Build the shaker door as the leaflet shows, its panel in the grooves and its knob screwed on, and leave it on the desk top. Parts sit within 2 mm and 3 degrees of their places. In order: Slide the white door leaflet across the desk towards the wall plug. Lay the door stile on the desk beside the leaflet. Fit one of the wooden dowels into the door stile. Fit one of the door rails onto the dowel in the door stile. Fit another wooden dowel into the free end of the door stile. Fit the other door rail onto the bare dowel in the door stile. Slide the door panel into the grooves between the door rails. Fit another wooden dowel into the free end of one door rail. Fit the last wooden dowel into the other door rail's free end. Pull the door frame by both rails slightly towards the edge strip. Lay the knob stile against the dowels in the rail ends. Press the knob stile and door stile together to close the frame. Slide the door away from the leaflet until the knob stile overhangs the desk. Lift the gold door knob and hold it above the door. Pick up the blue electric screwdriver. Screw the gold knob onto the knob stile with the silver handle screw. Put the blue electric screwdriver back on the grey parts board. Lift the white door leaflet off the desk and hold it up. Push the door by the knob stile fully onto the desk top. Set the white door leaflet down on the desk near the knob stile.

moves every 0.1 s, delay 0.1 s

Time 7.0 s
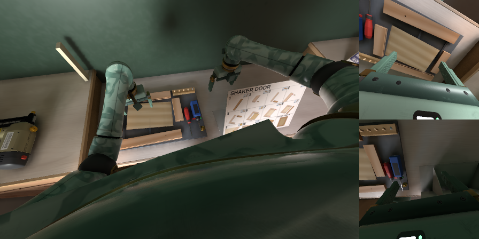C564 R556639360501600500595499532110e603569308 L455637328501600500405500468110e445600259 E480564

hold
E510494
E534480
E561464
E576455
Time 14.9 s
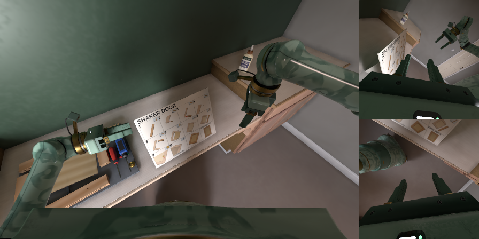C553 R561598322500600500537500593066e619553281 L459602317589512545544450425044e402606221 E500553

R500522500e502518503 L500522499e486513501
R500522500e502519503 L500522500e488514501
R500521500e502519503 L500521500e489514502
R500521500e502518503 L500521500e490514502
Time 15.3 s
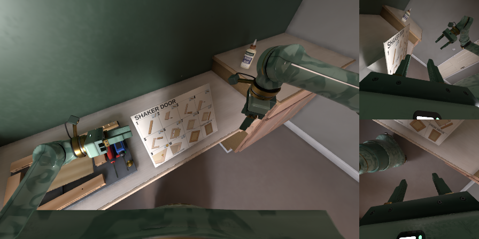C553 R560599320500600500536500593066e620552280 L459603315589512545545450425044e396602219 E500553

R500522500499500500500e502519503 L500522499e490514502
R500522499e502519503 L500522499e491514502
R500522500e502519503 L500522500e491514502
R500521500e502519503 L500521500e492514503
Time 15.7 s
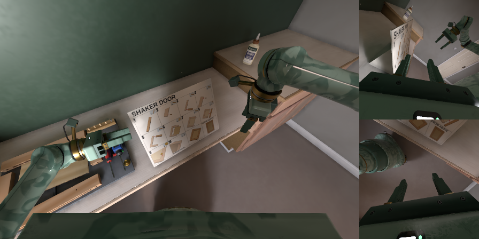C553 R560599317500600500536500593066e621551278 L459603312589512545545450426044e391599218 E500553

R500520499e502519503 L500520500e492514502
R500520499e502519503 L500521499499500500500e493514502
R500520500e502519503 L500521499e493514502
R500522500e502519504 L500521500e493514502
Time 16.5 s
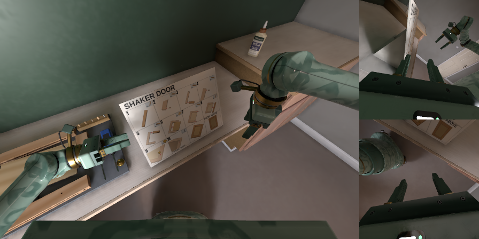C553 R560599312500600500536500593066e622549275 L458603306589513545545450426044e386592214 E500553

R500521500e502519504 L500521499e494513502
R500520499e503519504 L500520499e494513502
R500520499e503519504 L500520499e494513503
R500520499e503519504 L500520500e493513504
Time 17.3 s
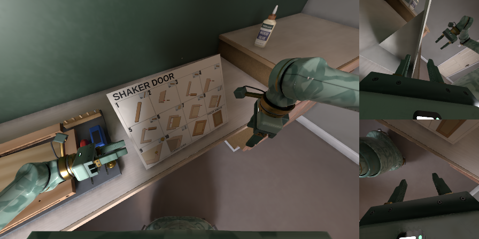C553 R560597304500600500536500593066e624546271 L458601298588513545545450426044e380584208 E500553

Le498498502
hold
hold
hold
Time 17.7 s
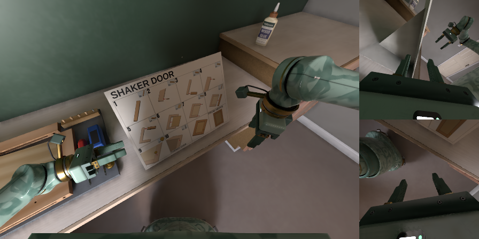C553 R560596303500600501537499593066e625545271 L458600297589512545545450426044e378582209 E500553

L508496506
L516493512500500499500
L518494513
L517498511
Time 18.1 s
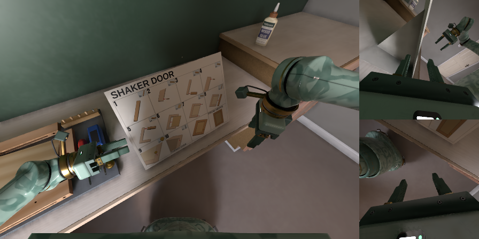C553 R560596303500600500537500593066e625545271 L461598300589512545544450426044e377583213 E500553

L517501509
L517502509
L511501506
hold
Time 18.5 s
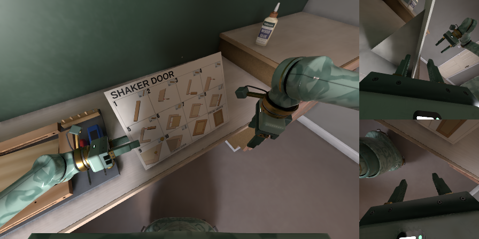C553 R560596303500600500537500593066e625545271 L469598304589512545544450426044e378585221 E500553

L500500499
L500500499500500500494
hold
L500500500500500500494
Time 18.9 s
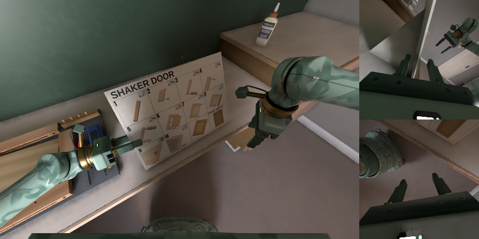C553 R560596303500600500537500593066e625545271 L470598304589512545544450426040e378585222 E500553

hold
L500500499500500500494
hold
L500500500500500500494
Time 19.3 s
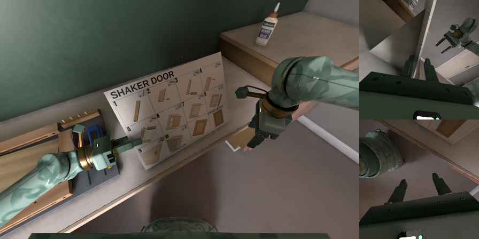C553 R560596303500600500537500593066e625545271 L470599304589512545544450426028e378585222 E500553

hold
L500500500500500500494
L500499499
L500499499500500500494
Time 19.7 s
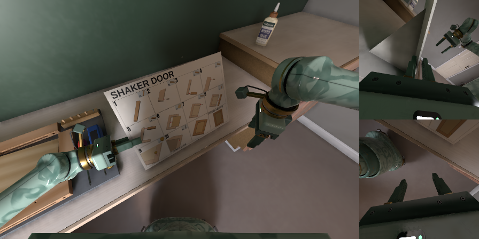C553 R560596303500600500537500593066e625545271 L470599304589512545544450426016e378586222 E500553

hold
L500500500500500500497
hold
L500500500500500500497
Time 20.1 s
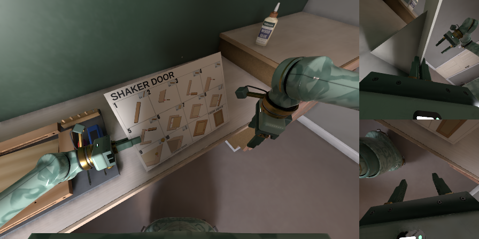C553 R560596303500600500537500593066e625545271 L470598304589512545544450426004e378585222 E500553

hold
hold
L500500499501500500504
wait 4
L499500501
L493500512
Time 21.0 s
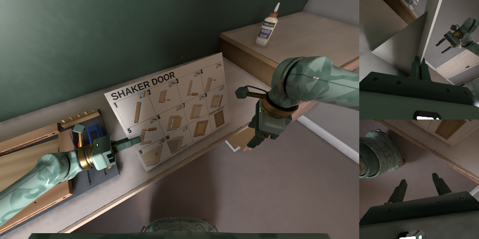C553 R560596303500600500537500593066e625545271 L470598305589512545544450426003e377585223 E500553

L486500524
L482500531
L480500533
L480500532
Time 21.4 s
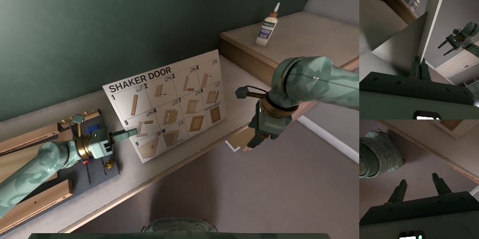C553 R560596303500600500537500593066e625545271 L465598314590512543542449425003e378587227 E500553

L480500533
L481500532
L482500532
L482500531
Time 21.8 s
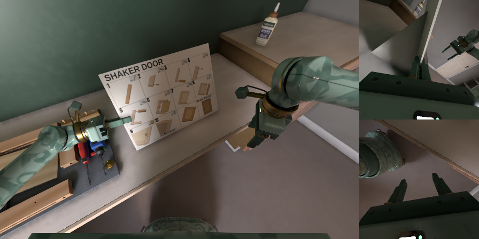C553 R560596303500600500537500593066e625545271 L457598329590511543542449425003e381589238 E500553

L481500532
L481500532
L481500531
L481499531
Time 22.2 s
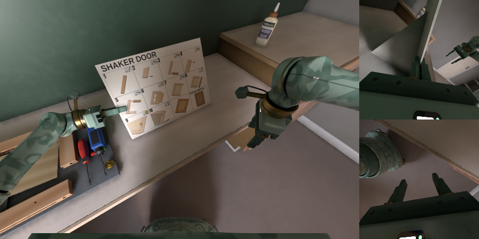C553 R560596303500600500537500593066e625545271 L449599342590511543543449425003e383589248 E500553

L482499531
L482499532
L482500532
L482500531
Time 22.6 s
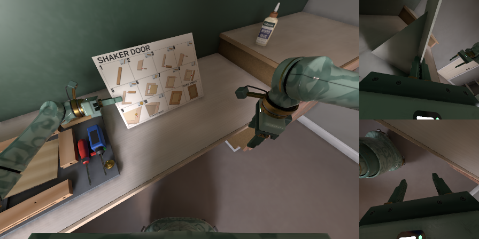C553 R560596303500600500537500593066e625545271 L443598353589511543543449425003e386589256 E500553

L481499531
L481499531
L481499532
L481500532
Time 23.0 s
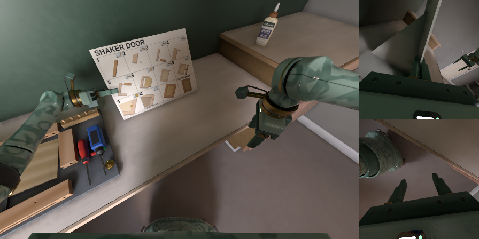C553 R560596303500600500537500593066e625545271 L436598366590511543542449425003e391586268 E500553

L482499530e523486536
L489500519
L496501508
hold
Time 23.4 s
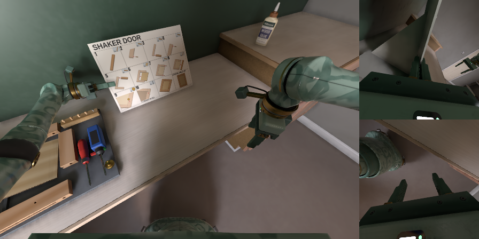C553 R560596303500600500536500593066e625545270 L431598375589511543543449425003e400580282 E500553

hold
hold
hold
L499500500500499501537
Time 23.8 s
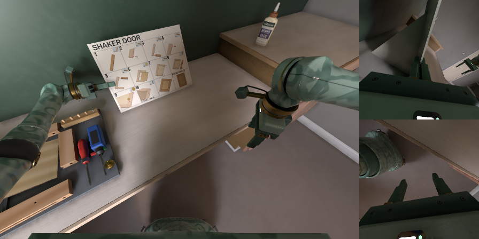C553 R560596303500600500537500593066e625545271 L431598375589511544543450425003e400580282 E500553

hold
hold
hold
hold
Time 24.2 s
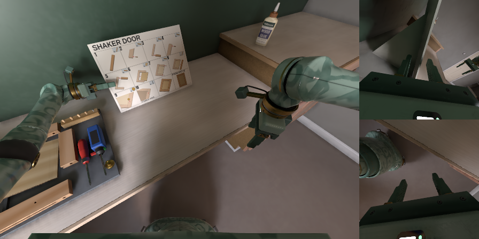C553 R560596303500600500537500593066e625545271 L431599376589511545544450426040e400580282 E500553

hold
L497498498
L477496487
L459494477e483500486
L466495481
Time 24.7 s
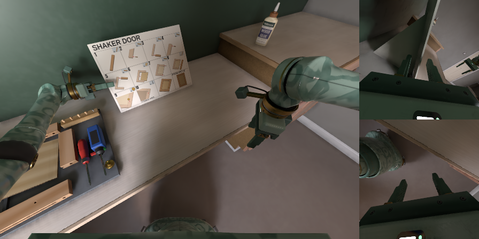C553 R560596303500600500537500593066e625545270 L427598374589512545544450426040e398580280 E500553

L487497492
hold
L501500500
hold
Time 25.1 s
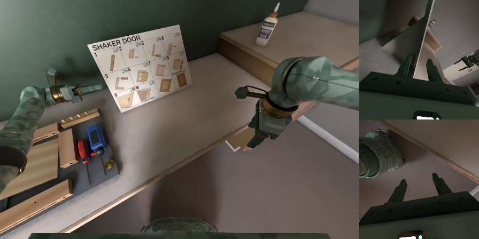C553 R560596303500600500537500593066e625545270 L418597369588512545544450426040e394580277 E500553

hold
L492502493509504510526
L483504486517508520500
L478504482521509524500
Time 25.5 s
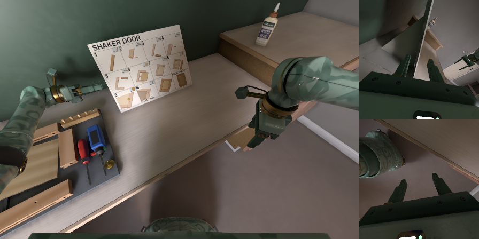C553 R560596303500600500537500593066e625545271 L417597369589514544545455423060e394579278 E500553

L478504483522509524500
L479505483522510524500
L479505483521511524500
L478504483520512524500
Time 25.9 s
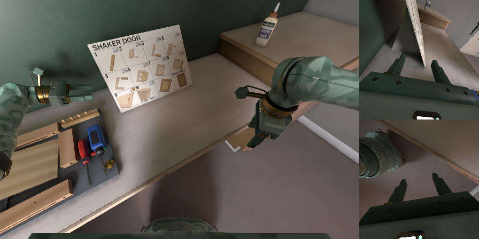C553 R560596303500600500537500593066e625545271 L407600361586533539540503408066e388577273 E500553

L477504483520513523500
L477505483520514523500
L477505483519515523500
L477504482518516523500
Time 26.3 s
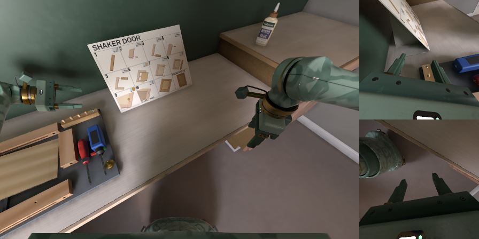C553 R560596303500600500537500593066e625545271 L399602355581547536519537409066e384575270 E500553

L476504482518517523500
L476505482517518522500
L476505483516518522500
L475504482515520522500
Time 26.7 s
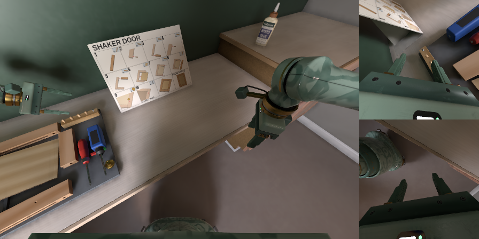C553 R560596303500600500537500593066e625545271 L389604348571563532482560422066e380574265 E500553

L475504481514521522500
L475504482513522521500
L475505482512523521500
L474504482511524521500
